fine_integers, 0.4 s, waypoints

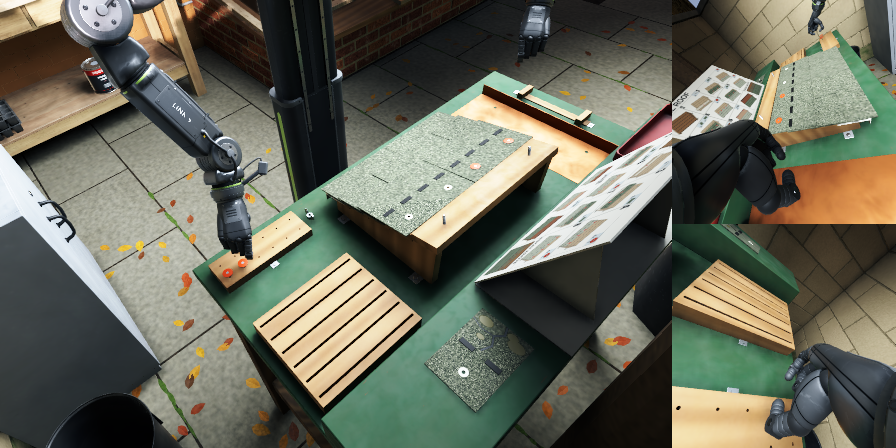R 317 -477 899, 1 0 -100, 88 -48 1, 16, tips 14 19 91, 14 60 91, 5 36 62, -8 34 55, -18 33 50. L 388 302 1021, 0 0 -100, -51 86 0, 8, tips 14 -25 90, 15 -54 92, 5 -36 62, -9 -34 55, -18 -33 50. Base. Camera 899 -661 1625, -53 37 -76, 64 76 -8
31720,-47744,89853,26974,16030,134,1599,1402,1936,9052,1394,5953,9129,537,3638,6232,-810,3389,5532,-1806,3305,4963,38773,30235,102073,8271,-30265,-2,753,1444,-2507,9040,1474,-5395,9195,540,-3645,6201,-867,-3372,5529,-1776,-3258,4970,0,0,0

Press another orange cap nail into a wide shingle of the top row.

30776,-50297,87473,27096,15894,44,1656,1405,1929,9053,1376,6001,9119,538,3639,6242,-810,3389,5542,-1774,3307,4893,38803,30212,102065,8269,-30260,9,752,1450,-2512,9040,1535,-5406,9188,539,-3661,6185,-875,-3431,5503,-1743,-3247,4965,-7,-8,-3
